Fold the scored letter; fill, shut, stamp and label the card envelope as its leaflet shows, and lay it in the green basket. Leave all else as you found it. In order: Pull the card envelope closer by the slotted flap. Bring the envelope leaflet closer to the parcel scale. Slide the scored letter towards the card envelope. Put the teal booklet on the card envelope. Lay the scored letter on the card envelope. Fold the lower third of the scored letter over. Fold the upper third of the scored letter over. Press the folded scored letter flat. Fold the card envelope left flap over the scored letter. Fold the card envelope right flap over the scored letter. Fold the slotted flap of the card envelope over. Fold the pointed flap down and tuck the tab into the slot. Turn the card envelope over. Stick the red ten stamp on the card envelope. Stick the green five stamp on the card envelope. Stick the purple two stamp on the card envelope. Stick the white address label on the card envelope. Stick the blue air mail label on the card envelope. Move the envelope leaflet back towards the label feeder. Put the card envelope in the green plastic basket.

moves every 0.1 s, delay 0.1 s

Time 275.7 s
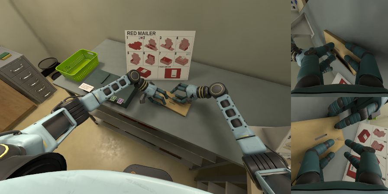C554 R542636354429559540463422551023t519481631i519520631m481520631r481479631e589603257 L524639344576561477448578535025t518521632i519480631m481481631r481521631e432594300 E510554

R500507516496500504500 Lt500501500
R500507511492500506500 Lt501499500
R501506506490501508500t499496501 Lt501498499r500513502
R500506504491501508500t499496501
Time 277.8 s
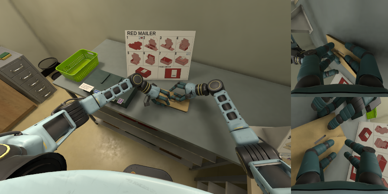C554 R541637358425557533470425559024t519480631i519520631m481520631r481484630e586601263 L529639343577561484445578531024t519520631i519480631m481481631r481522631e432596299 E510554

R496497504500499501500r500481503 L503504501
R496495505502493499500r500481503 Lr500510503
R497495504504487498500r500484503 Lr500510503
R498495503505482497500 Lr500510503
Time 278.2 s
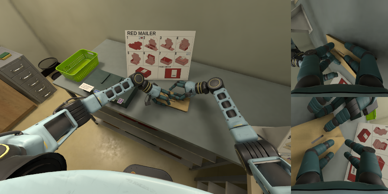C554 R541635359423557530465424555024t519480631i519520631m481520631r481474632e585599267 L530639343577561483445578530023t519519630i519480631m481481631r481520631e433595299 E510554

R500495504505482497500r500491502 Lt499502501
R505495508504491497500r500495501
R510495513501502498500r500499501
R514501516498509500500r500502500 Lt499503501
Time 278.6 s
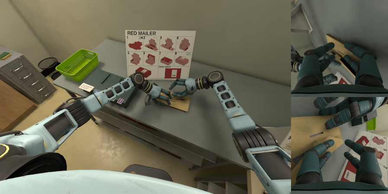C554 R542634361422559522456424547024t519480631i519520631m481520631r481468633e583594273 L530639343577561483445578530022t519519631i519480631m481481631r481520632e434595299 E510554

R513508515494511502500r500506500
R508512508491508505500r500510498
R503514500489505507500r500509498 Lt499503501r500510502
R499510493491502506500r500507498 Lt499504501
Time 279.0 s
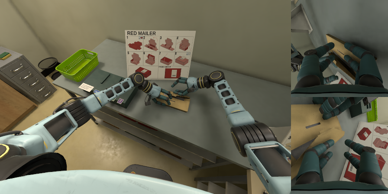C554 R545637365422557525465427558024t519480631i519520631m481520631r481476632e581591277 L530639343577561483445578530023t519519631i519480631m481481631r481520632e433595299 E510554

R497507489494500504500
R496503489498500501500
R496502489501500499500 Lr500510501
R496502490503500498500
